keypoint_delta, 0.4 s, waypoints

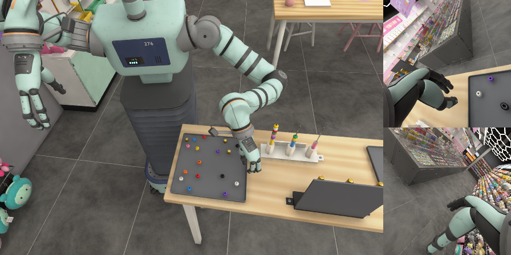R -323 341 348, 0 100 0, -3 0 -100, 81, tips 13 -10 103, 18 89 104, 3 90 105. L 117 688 378, 0 100 0, -53 0 85, 17, tips 13 -25 104, 20 -54 106, 5 -54 106. Base. Camera 1592, -7 78 62, 100 9 0

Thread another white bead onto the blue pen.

R500500500 L468553484496500502504500497t500500500i500500500m500500500
